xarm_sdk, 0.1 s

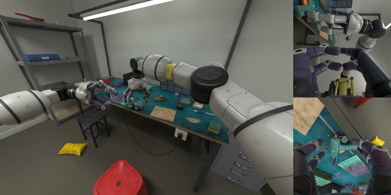R 968 -28 90, 16 5 -99, -28 96 0, 105, tips 29 -83 234, 29 47 235, -29 96 235, -29 -88 234. L 839 132 226, 0 -100 -9, 0 -9 100, 0, tips 1 1 234, 29 -17 177, -29 -15 177, -29 16 178. Camera 178 -12 516, 89 -12 -45, -13 -99 0
right.set_servo_cartesian([968.0, -28.0, 89.5, 179.8, 9.9, -163.9])
right.set_gripper_position(440)
right.move_thumb(29.5, -83.1, 234.4)
right.move_index(29.5, 47.0, 234.5)
right.move_middle(-29.5, 96.4, 234.6)
right.move_ring(-29.5, -87.8, 234.4)
left.set_servo_cartesian([838.8, 132.5, 226.5, 95.0, 0.2, 0.1])
left.set_gripper_position(0)
left.move_thumb(1.4, 0.6, 233.9)
left.move_index(29.5, -16.9, 176.7)
left.move_middle(-29.5, -15.0, 177.4)
left.move_ring(-29.5, 15.7, 177.5)

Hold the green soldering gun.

right.set_servo_cartesian([968.0, -28.3, 89.5, 179.8, 9.9, -163.9])
right.move_thumb(29.5, -83.0, 234.5)
right.move_index(29.5, 47.0, 234.1)
right.move_middle(-29.5, 96.0, 234.6)
right.move_ring(-29.5, -88.8, 234.3)
left.set_servo_cartesian([838.8, 131.9, 226.4, 95.0, 0.2, 0.1])
left.move_thumb(0.4, 0.6, 232.9)
left.move_index(29.5, -19.9, 173.7)
left.move_middle(-29.5, -17.5, 172.7)
left.move_ring(-29.5, 17.9, 174.0)
